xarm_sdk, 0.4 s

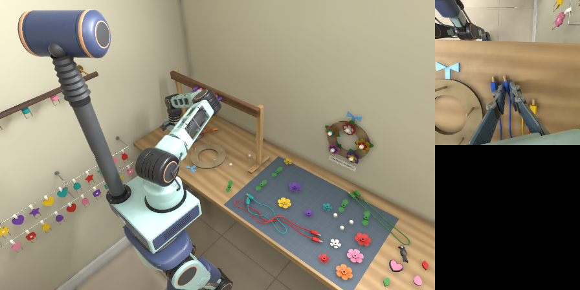R 385 428 22, -13 -4 -99, -32 95 0, 14. Base. Camera -315 -697 1123, 50 57 -65, 71 -70 -7
arm.set_servo_cartesian([385.0, 427.7, 21.9, 179.8, -7.8, -161.6])
arm.set_gripper_position(86)
base.move(0.0, 0.0, 0.0)

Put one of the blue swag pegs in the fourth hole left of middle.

arm.set_servo_cartesian([384.5, 428.6, 26.8, 179.6, -7.9, -161.5])
arm.set_gripper_position(0)
base.move(-0.1, 0.0, 0.0)
